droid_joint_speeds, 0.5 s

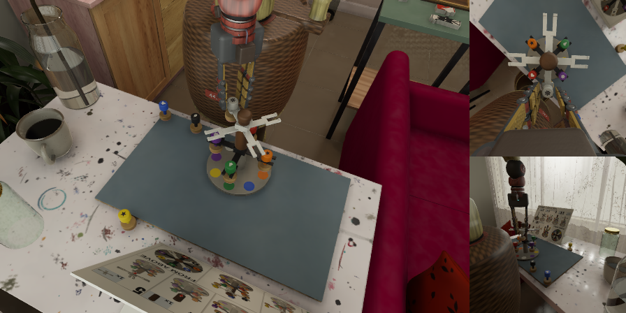R joints -22 -12 41 128 -1 23 -30, 310 112 201, 0 -1 -100, 80 -60 1, 36. Torso joints 266. Camera 783 330 680, -55 -23 -80, -45 89 5

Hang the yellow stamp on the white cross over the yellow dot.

[0.00, -0.05, -0.05, 0.02, 0.00, 0.08, -0.01, 0.71, 0.000]
